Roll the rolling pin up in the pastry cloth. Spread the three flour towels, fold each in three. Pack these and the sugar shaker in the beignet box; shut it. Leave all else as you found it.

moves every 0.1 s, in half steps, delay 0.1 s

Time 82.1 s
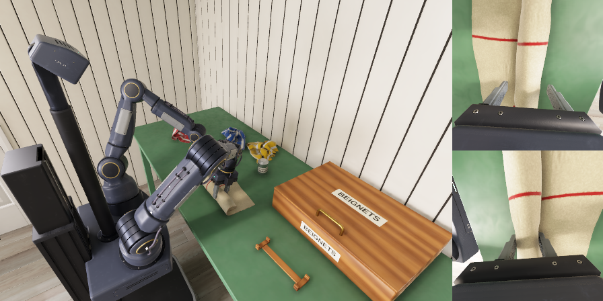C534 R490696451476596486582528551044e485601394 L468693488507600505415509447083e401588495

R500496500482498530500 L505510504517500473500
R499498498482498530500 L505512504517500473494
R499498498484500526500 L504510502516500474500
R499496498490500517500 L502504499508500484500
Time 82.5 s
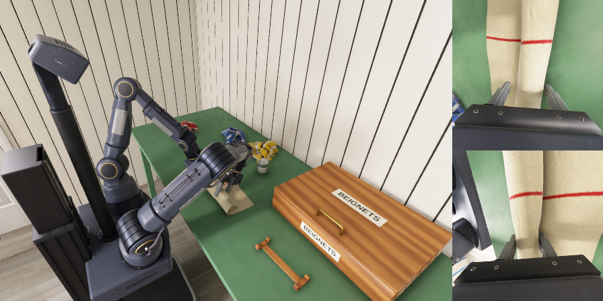C534 R490696452456585472572552545044e491611402 L470695489528594518420533450072e398585489

L500500497504500495500
hold
hold
L497500500500500500495
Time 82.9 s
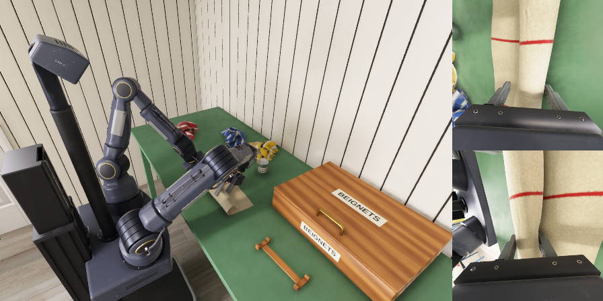C534 R490696452450581469568559543044e493615404 L470696489534591522422541452072e398584486

hold
L494500499
L496500498500500500495
hold
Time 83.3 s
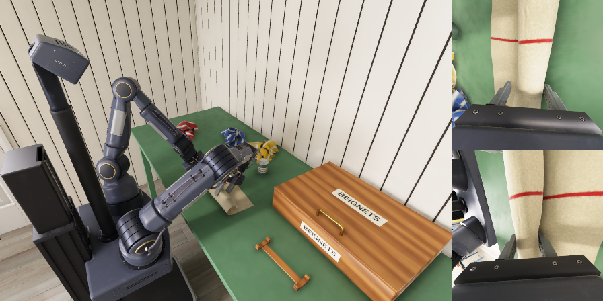C534 R490696452450581469568559543044e493615404 L470696488534591521422541452062e398584486

L499500498500500500495
hold
L497498500500500500495
hold
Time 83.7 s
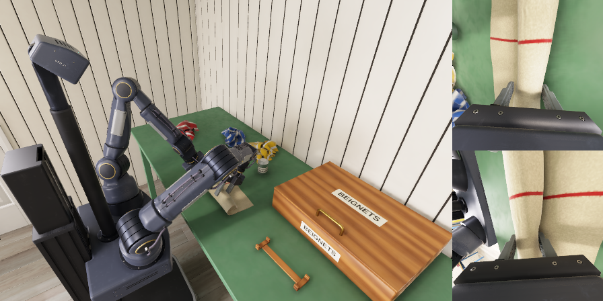C534 R490696452450581469568559543044e493615404 L470696488534591521422540452053e398584486

L497498500500500500495
hold
L499498498500500500495
hold
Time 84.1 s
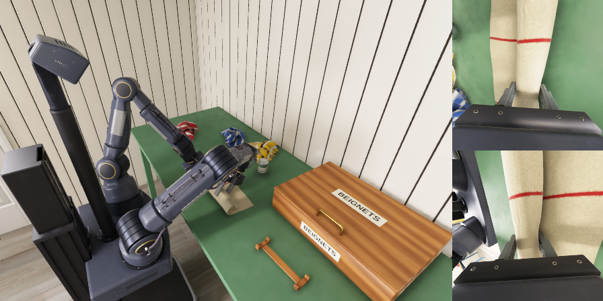C534 R490696452450581469569559542044e493615404 L469696488534592521422540452046e398584486

L499500498502500499495
hold
L499498498500500500495
hold
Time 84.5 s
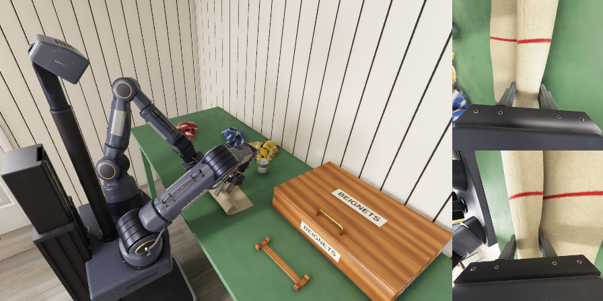C534 R490696451450581469569559542044e493615404 L469696488534591522423541452046e398584486

hold
R497496500
R497494500500500500530
R496492498
R497492500502498499536
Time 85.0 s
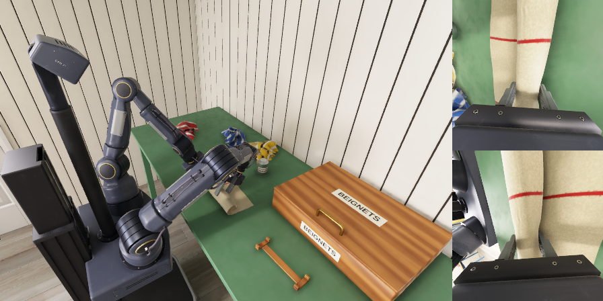C534 R490695452450581469569559542044e492614404 L469696488534591522423540451046e398584486

R501488502505498494500
R508488504508498487531 L500500500498500501500
R508490504513500481500 L498498501493500510500
R505492504517500476504 L498498501486500522500
